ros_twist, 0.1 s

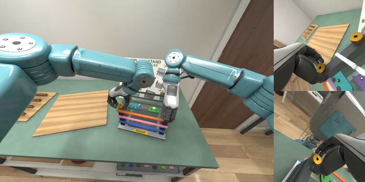R 431 -108 172, 0 0 -100, -98 19 0, 35, tips 15 22 125, 24 72 126, 6 72 126. L 470 106 165, 0 0 -100, -19 -98 0, 30, tips 15 -24 125, 24 -69 125, 6 -70 125. Base. Head 4 39. Camera 172 6 507, 77 6 -63, 7 -100 0

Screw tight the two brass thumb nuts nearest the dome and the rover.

right_twist: {linear: {x: 0.000, y: 0.000, z: 0.000}, angular: {x: 0.00, y: 0.00, z: 0.00}}
right_gripper: {position: 0.029}
right_thumb: {thumb_x: -0.002, thumb_y: 0.050, thumb_z: 0.000}
right_index: {index_x: 0.000, index_y: -0.041, index_z: 0.000}
right_middle: {middle_x: 0.000, middle_y: -0.041, middle_z: 0.000}
left_twist: {linear: {x: 0.000, y: 0.001, z: 0.020}, angular: {x: 0.00, y: 0.00, z: 0.00}}
left_gripper: {position: 0.027}
left_thumb: {thumb_x: 0.000, thumb_y: -0.030, thumb_z: 0.008}
left_index: {index_x: -0.010, index_y: 0.021, index_z: 0.000}
left_middle: {middle_x: 0.000, middle_y: 0.021, middle_z: 0.000}
cmd_vel: {linear: {x: 0.000, y: 0.000}, angular: {z: 0.00}}
head: {pan: 0.00, tilt: 0.00}
